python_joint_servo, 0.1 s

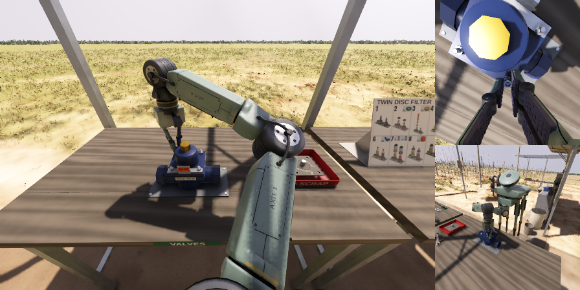R joints 31 108 -69 92 -70 110 -144, 688 150 150, 0 0 -100, -53 85 0, 11. Torso joints 559. Base. Camera 244 -1 465, 81 -1 -58, -1 -100 0
arm.servo_j([0.544, 1.892, -1.197, 1.603, -1.214, 1.917, -2.515])
arm.gripper.move(0.011)
torso.move(0.559)
base.move(0.000, 0.000, 0.000)

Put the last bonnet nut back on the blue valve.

arm.servo_j([0.557, 1.910, -1.247, 1.620, -1.194, 1.873, -2.524])
arm.gripper.move(0.007)
